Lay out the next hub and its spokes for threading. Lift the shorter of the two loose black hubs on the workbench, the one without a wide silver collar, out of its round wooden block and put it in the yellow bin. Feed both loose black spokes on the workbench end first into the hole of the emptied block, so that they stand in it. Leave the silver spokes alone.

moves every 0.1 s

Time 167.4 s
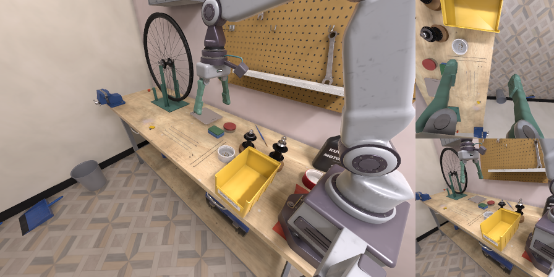C539 R504551353500600499419500441100

hold
R509508506501496502500
R522520516502489505500
R531528523503484506500
R533530525504483507500
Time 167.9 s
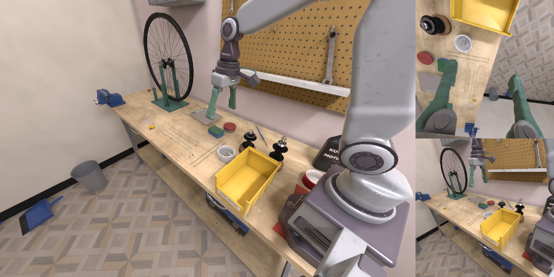C539 R513560360493600502430497428100

R533530525504483507500
R533529525503483506500
R534530524503482506500
R534530524504482506500
R533529524504483506500
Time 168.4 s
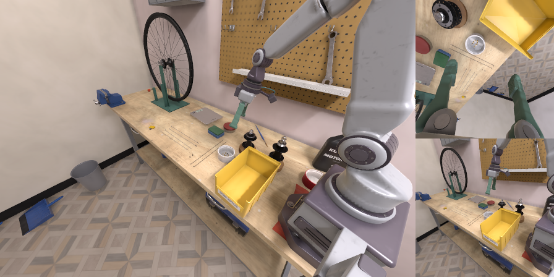C539 R531576373479598503457494410100

R532529523504483506500
R531528522504484506500
R531528522504484506500
R531528522503483506500
R532529523504483506500
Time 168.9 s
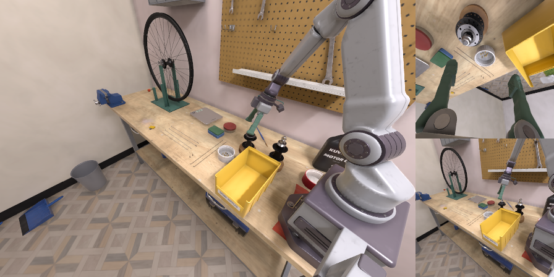C539 R546590383467594501482495402100

R532529524504482506500
R533530524504482506500
R528525519503485506500
R516514510502492503500
hold
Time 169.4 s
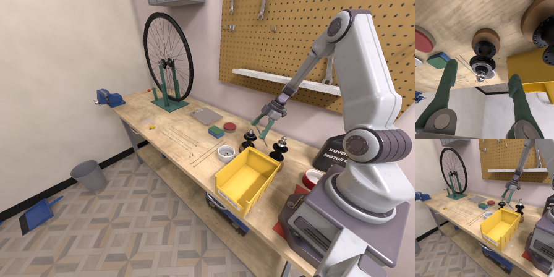C539 R561603394457590496509500400100

hold
hold
hold
R490518501500500500486
R481534502
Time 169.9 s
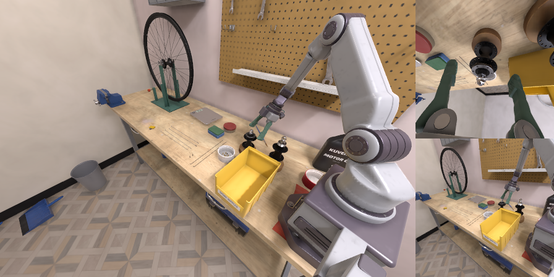C539 R559606394458591496508500400100

R483533501
R490521500
R496509500
R499502500
hold
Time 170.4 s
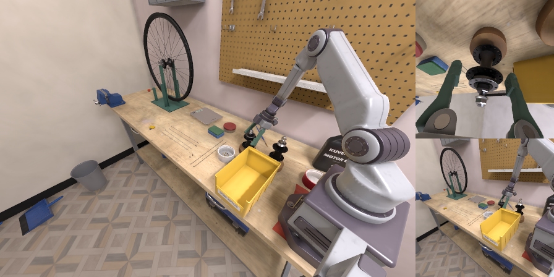C539 R554616394458591496509500400086

R500500500500500500460
R500500500500500500460
R500500500500500500460
R500500500500500500460
R500500500500500500490
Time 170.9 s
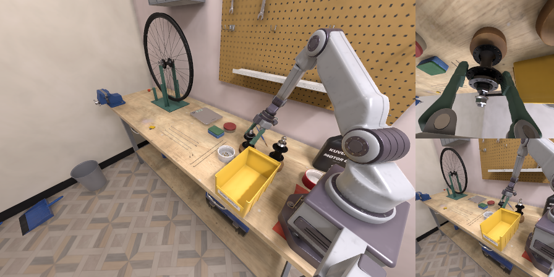C539 R554616394458591496508500400063

R500500500500500500490
R500500500500500500490
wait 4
R500484500
R500468498501499499500
R498458492503496494500
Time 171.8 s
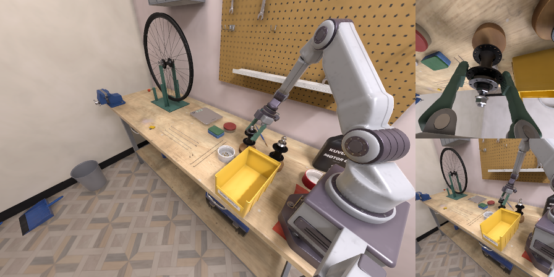C539 R554607393460591497510501400063

R496455484505494488500
R494454481507493486500
R494457479507492485500
R493465475506492485500
R492473472506492485500
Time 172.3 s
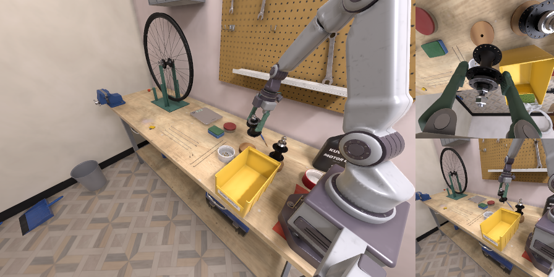C539 R551586382485599505525508403063

R491483469507492486500
R490490465507492485500
R489498462506492485500
R488504461506492485500
R488507459506493486500
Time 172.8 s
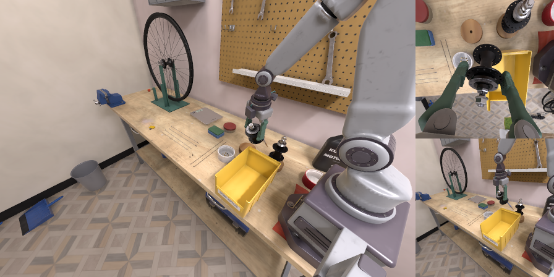C539 R545584362512598517542511410063

R488508458506493486500
R488509459506493486500
R489511461506492485500
R491516464506492485500
R493524469506493485500
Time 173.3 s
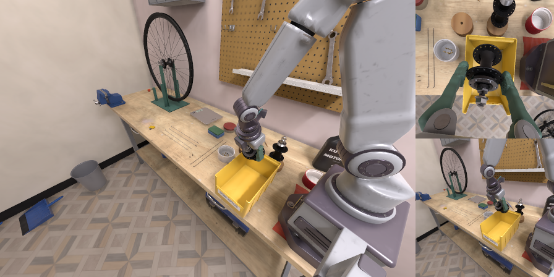C539 R540591342534588533557508418063

R497534478506493486500
R501543487506494487500
R504548496505495489500
R507550503504495491500
R508551507503495492500
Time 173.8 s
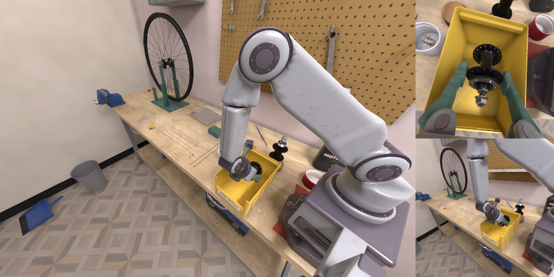C539 R541615339548575546567502426063

R507548507503496492500
R504535504502498495500
R501521501501499499500
R500515499
R500515499
